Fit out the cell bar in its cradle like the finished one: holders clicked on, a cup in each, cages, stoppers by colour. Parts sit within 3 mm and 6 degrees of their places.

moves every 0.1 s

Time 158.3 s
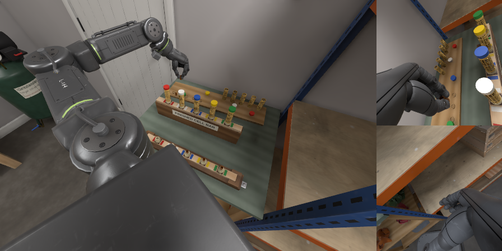C553 R594618195437548561574562528081t513490603i518589604m503590605r489590602l476588586e547566116 L494586384500600502402500483003t513470605i521457606m506452606r492465550l482466545e421547329 E553553

L491478438499519500500
L491489437499519500500
L490500436499519500500
L490513437499519500500
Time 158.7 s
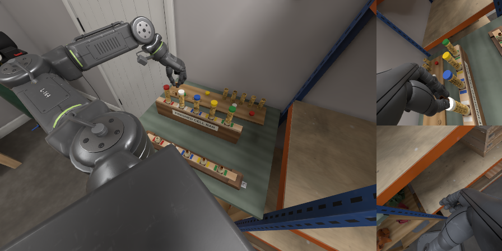C553 R594618195437548561574561528081t513490603i518589604m503590605r489590602l476588586e547566116 L491583363500600502400500504003t513470605i521457606m506452606r492465550l482466545e413548320 E553553

L491523439498519500500e482508471
L491531442498519500500
L492535445498519500500
L492540448499519500500
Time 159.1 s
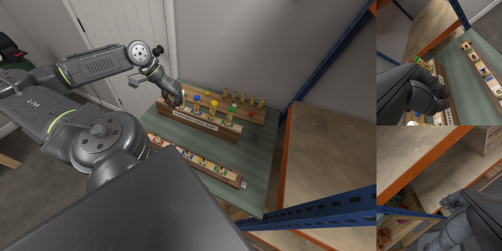C553 R594619195437548561574561528081t513490603i518589604m503590605r489590602l476588586e547566116 L488594343500600501403500526003t513470605i521457606m506452606r492465550l482466545e407550310 E553553

L493543450499519500500
L494547454499518500500
L494549459499518500500e498500495
L495547470499516500500e501503502
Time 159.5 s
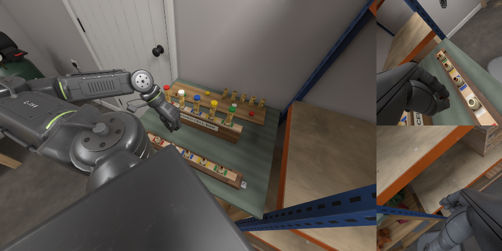C553 R594618195437548561574561528081t513490603i518589604m503590605r489590602l476588586e547566116 L485610328500600501411500546003t513470605i521457606m506452606r492465550l482466545e404550305 E553553

L497542480499514500500e504505509
L498533490
L499524496500504501500
L499513499
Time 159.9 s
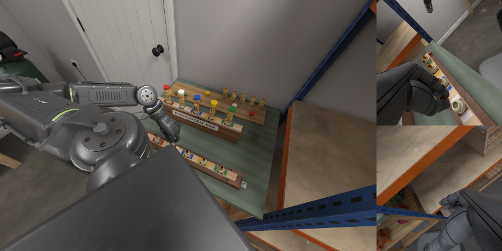C553 R594618195437548561574561528081t513490603i518589604m503590605r489590602l476588586e547566116 L485621324500600500416500554003t513470605i521457606m506452606r492465550l482466545e405551307 E553553

hold
L500501500
hold
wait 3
L501500501
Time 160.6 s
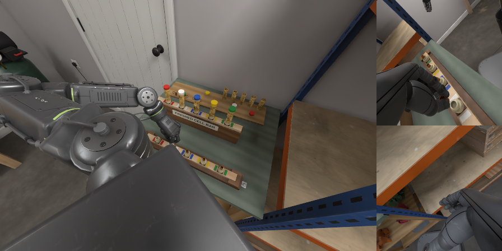C553 R594618195437548561574561528081t513490603i518589604m503590605r489590602l476588586e547566116 L485621324500600500416500554003t513470605i521457606m506452606r492465550l482466545e406551308 E553553

hold
Lt499492498r500500499
hold
hold
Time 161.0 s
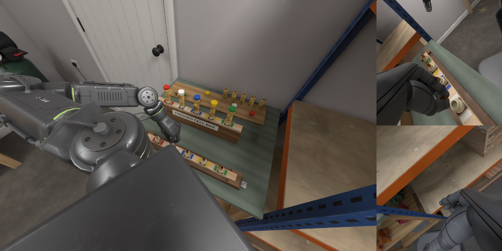C553 R594618195437548561574561528081t513490603i518589604m503590605r489590602l476588586e547566116 L485622324500600500416500554003t513470605i520457606m506452606r492465549l482466545e406551309 E553553

L499508500
L498514499500500499500
L498515499
L499511500
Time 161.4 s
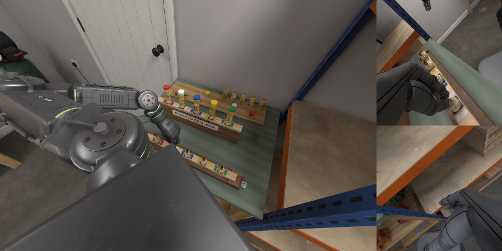C553 R594618195437548561574561528081t513490603i518589604m503590605r489590602l476588586e547566116 L484625324501600500416500554003t513470605i520457606m506452606r492465549l482466545e406551309 E553553

L500508500
L500507500
hold
hold
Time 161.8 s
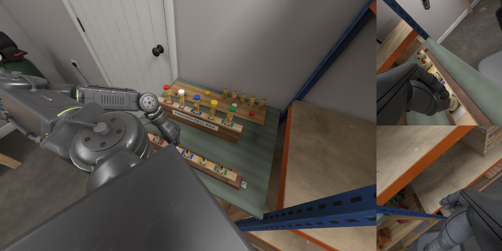C553 R594618195437548561574561528081t513490603i518589604m503590605r489590602l476588586e547566116 L484628324501600500416500554003t513470605i520457606m506452606r492465549l482466545e407551310 E553553

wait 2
L500501500
L500502500t500494498i499502499m499505498
Lt500498499i500501499m500502499
Lt500501500i500499500m500499500
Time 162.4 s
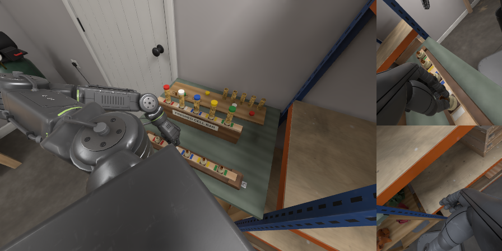C553 R594618195437548561574561528081t513490603i518589604m503590605r489590602l476588586e547566116 L484628324501600500416500554003t513471605i520457605m505452606r492465549l482466545e407551311 E553553

Lt500501500i500498500m500498500
Lt500502500i500497500m500498500
Lt500502500i500497500m500497500
Lt500505500i500493500m500495500r500500501l500500501
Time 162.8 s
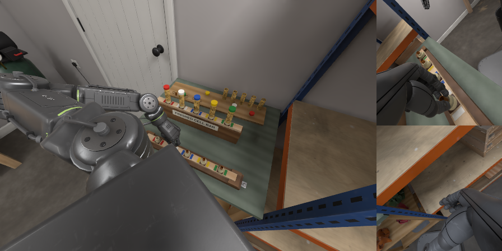C553 R594618195437548561574561528081t513490603i518589604m503590605r489590602l476588586e547566116 L484628324501600500416500554008t513473605i521454605m505449606r492465549l482466545e407551311 E553553

Lt500503499i500492500m500496499r500502503l500500502
Lt500501499m500498499l500500503
Lr500502503
L500498500t500501500i499497500m500498500r500501502
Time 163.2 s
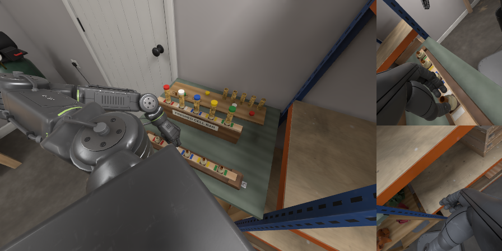C553 R594618195437548561574561528081t513490603i518589604m503590605r489590602l476588586e547566116 L484628324501600500416500554016t513475604i521447605m505446605r492467552l482466547e407551311 E553553

L500489500500499500500t500502500r500500502l500500501
L500477501500497500500l500500501
L500460506500492500500i500499500r500499502l501501502e490496480
L500447512500486500500e489496476
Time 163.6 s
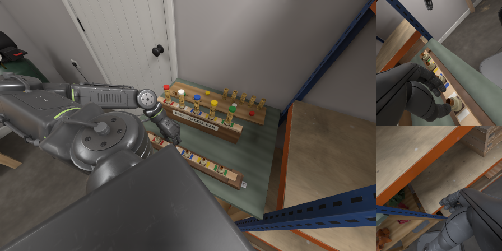C553 R594618195437548561574561528081t513490603i518589604m503590605r489590602l476588586e547566116 L484622325501600500414500551020t512477604i520445605m505444605r492467554l482466549e405550307 E553553

L500441521500482500500e491497479
L499441530500480500500e495498487
L500445540499480500500e500499500
L500450549499479500500e504498510
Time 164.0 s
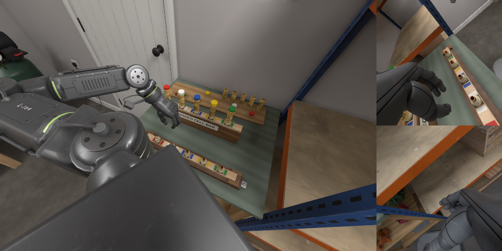C553 R594618195437548561574561528081t513490603i518589604m503590605r489590602l476588586e547566116 L484602334500600500405500532020t512477604i520444605m505444605r492466555l482467550e403550302 E553553

L500456556500479500500e508497519
L500462560500479500500e510496523
L500469563500479500500e513495527
L501475566500479500500e516496530
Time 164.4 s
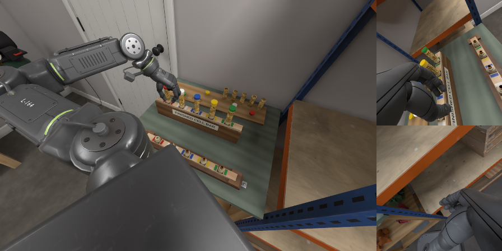C553 R594617195437548561574561528081t513490603i518589604m503590605r489590602l476588586e547566116 L484587353500600499400500508020t512477604i520444605m505444605r492466555l482467550e406548309 E553553

L500483569501479500500
L500490570501479500500
L500498571501479500500
L501505570501480500500
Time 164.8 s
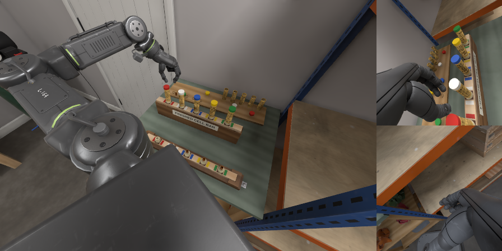C553 R594618195437548561574561528081t513490603i518589604m503590605r489590602l476588586e547566116 L484584376500600499401500483020t512477604i520444605m505444605r492466555l482467550e413547320 E553553

L501515568501480500500
L500525565501479500500
L500535560502479500500
L500544555502479501500
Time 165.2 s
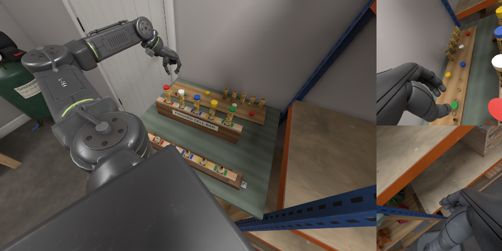C553 R594618195437548561574561528081t513490603i518589604m503590605r489590602l476588586e547566116 L484591399501600498408500461020t512477604i520444605m505444605r492466555l482467550e422546330 E553553

L500552547502479501500
L500557539501479501500
L499560530501479500500
L499559521501481500500
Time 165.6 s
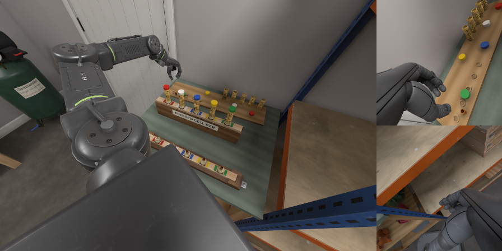C553 R594618195437548561574561528081t513490603i518589604m503590605r489590602l476588586e547566116 L484609413501600499420500440020t512477604i520444605m505444605r492466555l482467550e431548338 E553553

L499552513502484501500
L500540506502488501500
L499524502
L499511500501496500500
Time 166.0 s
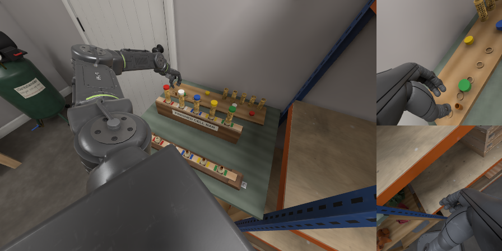C553 R594618195437548561574562528081t513490603i518589604m503590605r489590602l476588586e547566116 L484624417500600500430500428020t512477604i520444605m505444605r492466555l482467550e436551341 E553553

hold
hold
hold
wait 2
L500499498
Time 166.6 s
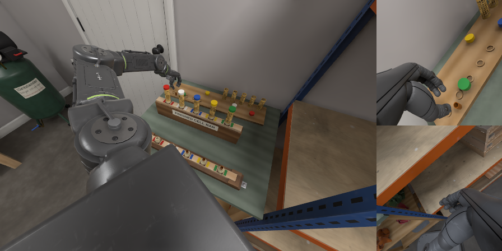C553 R594618195437548561574562528081t513490603i518589604m503590605r489590602l476588586e547566116 L484625417500600500432500427020t512477604i520444605m505444605r492466555l482467550e436551341 E553553

hold
hold
hold
L499510499
L498521499
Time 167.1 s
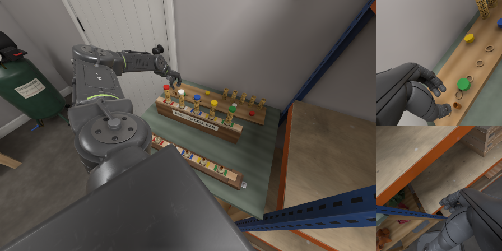C553 R594618195437548561574561528081t513490603i518589604m503590605r489590602l476588586e547566116 L484626417500600500432501427020t512477604i520444605m505444605r492466555l482467550e436551341 E553553

L498528498
L498526499
L499520499
L499512499
